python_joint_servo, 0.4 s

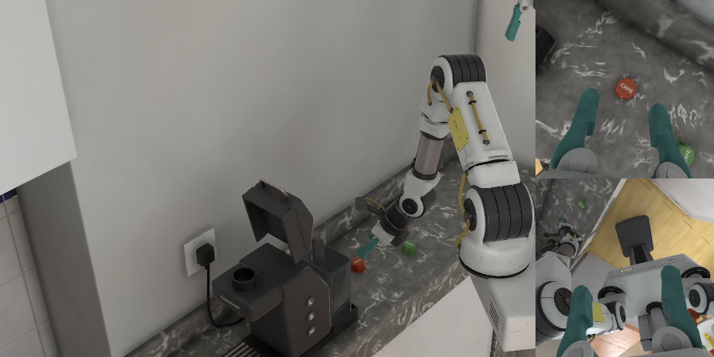R joints 17 26 89 61 151 -115 -121, 339 44 607, 0 0 -100, 0 -100 0, 72. L joints 4 48 -12 129 -143 27 7, 393 350 87, 33 47 -82, 81 -58 -1, 52. Torso joints 947. Camera -1199 661 1353, 83 -5 -55, -9 -99 -6
right.servo_j([0.293, 0.447, 1.550, 1.067, 2.643, -2.012, -2.115])
right.gripper.move(0.072)
left.servo_j([0.069, 0.837, -0.203, 2.247, -2.503, 0.464, 0.126])
left.gripper.move(0.052)
torso.move(0.947)

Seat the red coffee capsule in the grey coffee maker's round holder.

right.servo_j([0.291, 0.448, 1.548, 1.066, 2.641, -2.012, -2.115])
left.servo_j([0.138, 0.935, -0.178, 2.140, -2.566, 0.462, 0.145])
